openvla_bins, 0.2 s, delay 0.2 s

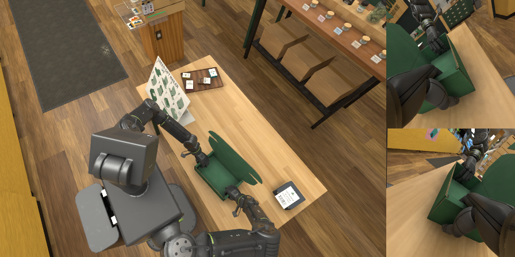R 200 387 1151, -12 43 90, -52 -80 31, 12, tips 12 23 104, 19 46 106, 3 49 106, -10 52 102, -23 69 92. L 48 230 1225, -4 55 84, -80 -52 30, 12, tips 11 -22 104, 18 -45 105, 3 -48 105, -11 -52 101, -24 -54 92. Base. Camera 1219, 1 -44 -90

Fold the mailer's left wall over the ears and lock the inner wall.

129 115 103 127 129 130 105 129 126 128 128 134 128 128 132 128 128 132 128 128 134 126 129 114 103 129 127 126 106 128 129 128 128 121 127 128 124 128 128 125 129 128 122 128 128 128 128
